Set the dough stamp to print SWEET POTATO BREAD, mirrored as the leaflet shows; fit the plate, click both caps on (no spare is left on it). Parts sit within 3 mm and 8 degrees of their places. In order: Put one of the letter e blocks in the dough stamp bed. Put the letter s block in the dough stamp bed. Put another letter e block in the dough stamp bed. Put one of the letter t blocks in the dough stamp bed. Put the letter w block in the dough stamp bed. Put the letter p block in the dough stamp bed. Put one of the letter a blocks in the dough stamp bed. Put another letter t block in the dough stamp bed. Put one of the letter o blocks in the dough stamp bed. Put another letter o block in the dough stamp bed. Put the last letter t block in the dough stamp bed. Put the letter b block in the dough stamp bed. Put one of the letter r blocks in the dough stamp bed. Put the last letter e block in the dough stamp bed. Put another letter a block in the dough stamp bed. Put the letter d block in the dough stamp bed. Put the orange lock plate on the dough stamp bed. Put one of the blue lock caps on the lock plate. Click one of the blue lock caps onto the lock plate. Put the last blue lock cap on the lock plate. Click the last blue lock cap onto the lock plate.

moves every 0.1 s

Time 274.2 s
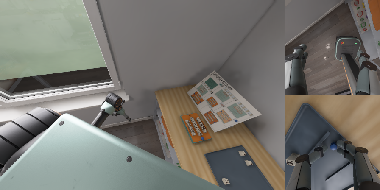C554 R676695176500600500442500418023t500479645i512519647m488519646e616584172 L460672324500600500592500460126t500575645i512426647m488426647e419625257

hold
R499499500
hold
Rt500503500i500495499m500496500
Rt500504500
Ri500495500m500495500
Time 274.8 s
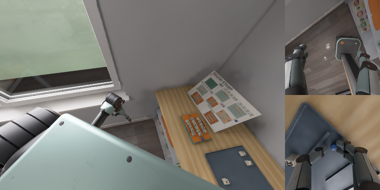C554 R676695176500600500443500418018t500481645i512516646m488517646e615585172 L460672324500600500592500460126t500575645i512426647m488426647e419625257

Rt500504500i500496500m500495500
Rt500504500
Rt500499500i500499500m500499500
Rt500503499i500497499m500498499
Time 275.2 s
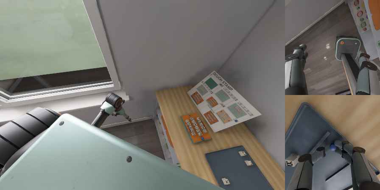C554 R676695176500600500443500418012t500484645i512513647m488513647e615585172 L460672324500600500592500460126t500575645i512426647m488426647e419625257

Rt500507498i500494498m500495498
R499497500t500510496i500492497m500492497
R499491500
R499483500500498500500i500492497m500492497
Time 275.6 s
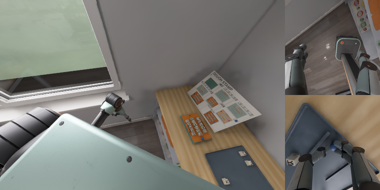C554 R676694176500600500443500418008t500487644i512511646m488512646e616583172 L460672324500600500592500460126t500575645i512426647m488426647e419625257

R501477502500492500500t500508497
R502473506500485500500
R503472510500479500500
R507476520500470500500
